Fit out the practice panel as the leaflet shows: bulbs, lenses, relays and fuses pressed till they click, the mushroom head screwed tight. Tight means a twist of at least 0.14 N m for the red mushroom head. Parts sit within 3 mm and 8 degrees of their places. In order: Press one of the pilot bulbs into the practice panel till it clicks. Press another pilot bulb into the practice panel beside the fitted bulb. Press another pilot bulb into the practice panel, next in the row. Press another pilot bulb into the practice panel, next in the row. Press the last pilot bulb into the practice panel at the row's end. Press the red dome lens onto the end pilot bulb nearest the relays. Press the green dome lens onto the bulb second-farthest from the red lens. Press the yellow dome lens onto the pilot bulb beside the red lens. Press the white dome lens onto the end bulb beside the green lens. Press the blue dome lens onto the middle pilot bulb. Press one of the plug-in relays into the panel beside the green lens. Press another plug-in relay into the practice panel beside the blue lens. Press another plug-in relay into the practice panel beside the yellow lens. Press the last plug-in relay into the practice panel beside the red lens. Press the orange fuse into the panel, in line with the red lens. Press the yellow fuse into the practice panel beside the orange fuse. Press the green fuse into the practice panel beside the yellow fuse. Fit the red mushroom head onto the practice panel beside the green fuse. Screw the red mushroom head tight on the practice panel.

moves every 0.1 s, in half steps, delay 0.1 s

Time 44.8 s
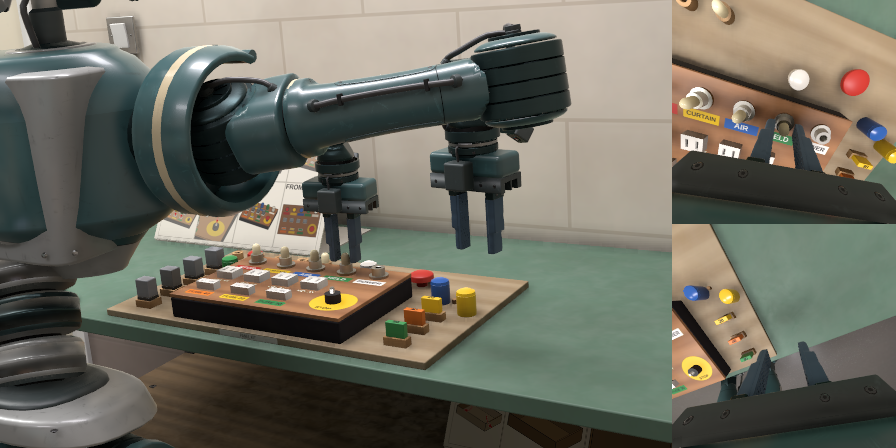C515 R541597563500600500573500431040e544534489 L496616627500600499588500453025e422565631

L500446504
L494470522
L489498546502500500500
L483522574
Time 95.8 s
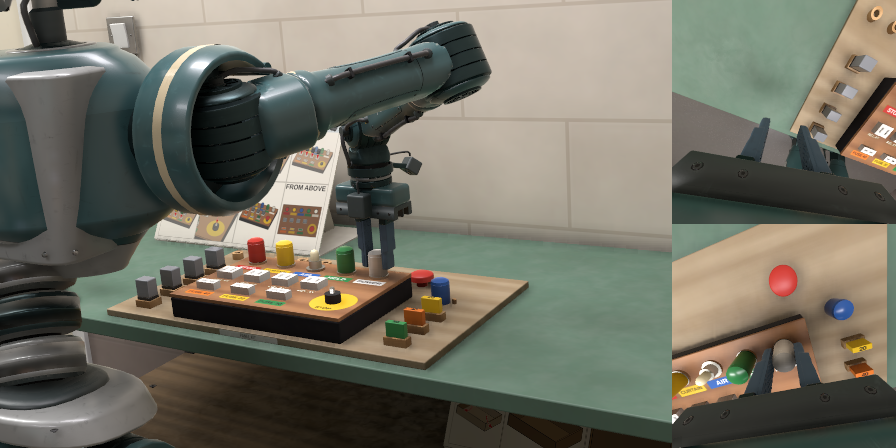C515 R508617619500600501578501437028e534535553 L395597660500600500592500461039e326550634

hold
hold
R500500500500500500511
hold
hold
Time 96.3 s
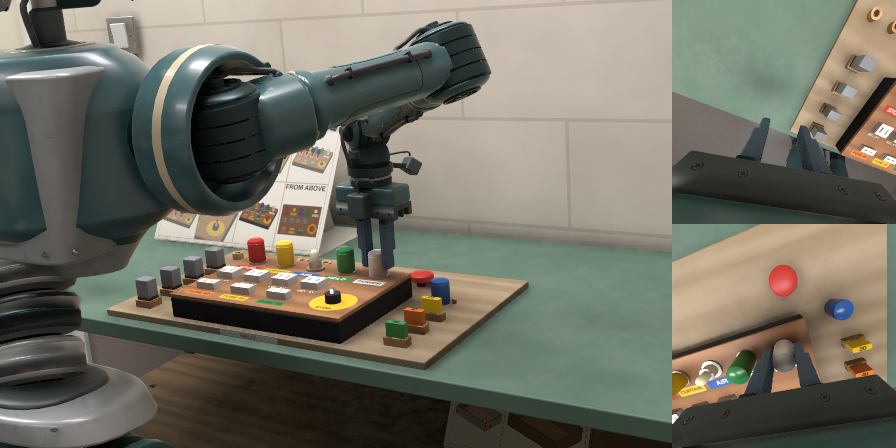C515 R508617619500600501578501437029e534535553 L395597660500600500592500461039e326550634

hold
R500492498
R500474498
R500456500
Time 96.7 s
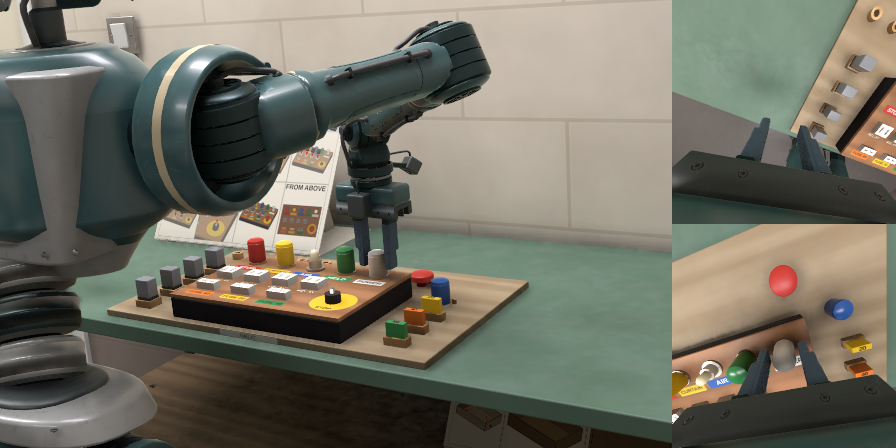C515 R509617619500600501578501437039e534535553 L395597660500600500592500461039e326550634

R500446500
R508448498
R524470492
R546494485
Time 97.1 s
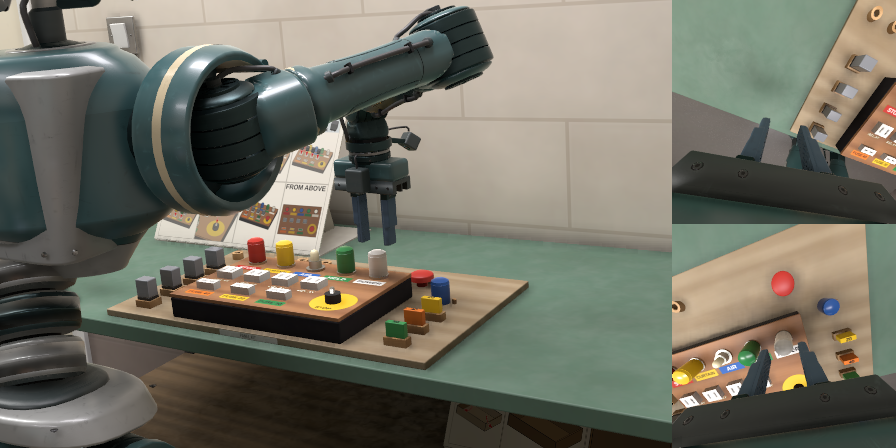C515 R509607619500600501578501437039e535530551 L395597660500600500592500461039e326550634

R570518477
R582536473
R576552475
R560556479e512524482
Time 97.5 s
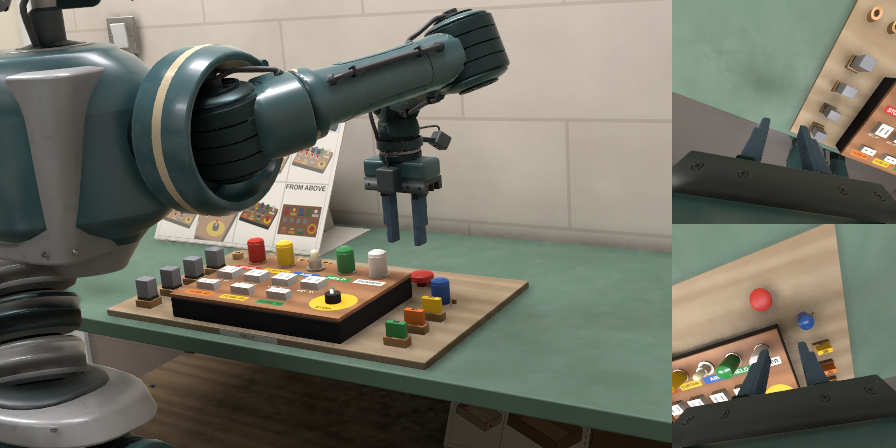C515 R522609614500600501578501437039e539532544 L395597660500600500592500461039e326550634

R538548487
R520532494
R508516498
hold
